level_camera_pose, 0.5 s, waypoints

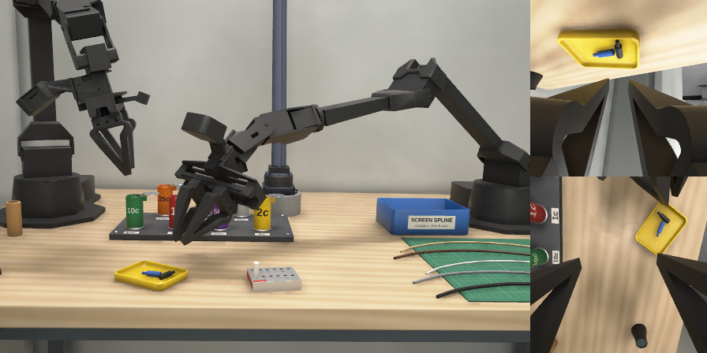R -203 107 744, 26 97 3, 18 -1 -98, 66. L -110 193 685, -51 67 -54, 77 7 -63, 17. Camera 1106, 0 16 99, 100 -2 0
R449527436526597503518499402066 L473548421449567446577507437017

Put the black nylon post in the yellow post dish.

R449527436525597504518499402066 L476536426448566445577508437017
